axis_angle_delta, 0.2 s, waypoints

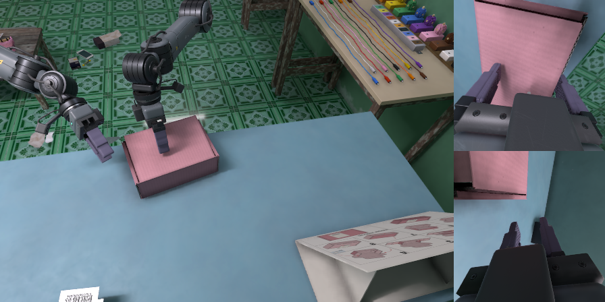R 552 -163 135, 83 30 -47, 40 26 88, 36. L 519 -21 101, 28 1 -96, -96 -5 -28, 93. Base. Camera 1069 -79 748, -54 27 -79, 38 92 6

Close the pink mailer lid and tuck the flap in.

right position: 1.0 -0.9 2.2; rotation: 0.72 -0.23 -0.65 6.2
left position: -0.1 -0.1 0.1; rotation: -0.04 -1.00 -0.03 3.2; gripper: 9.4
base: 0.0 0.0 0.0
